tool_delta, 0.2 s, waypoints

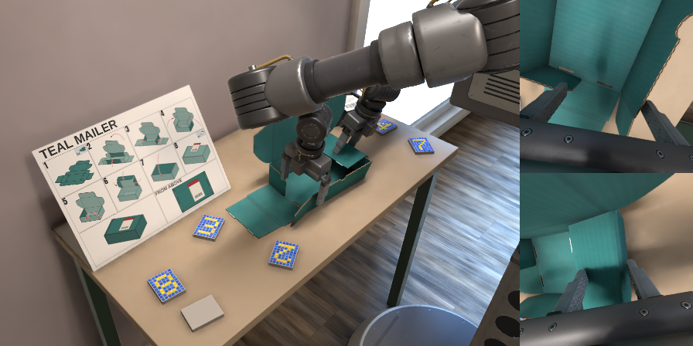R 239 795 1111, -34 94 5, 70 21 69, 58. L 111 807 951, -7 99 8, 71 10 -70, 110. Camera 875, 0 62 78, 100 0 0

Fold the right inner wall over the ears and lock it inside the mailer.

R502504501511497501499 L510499503499498483501
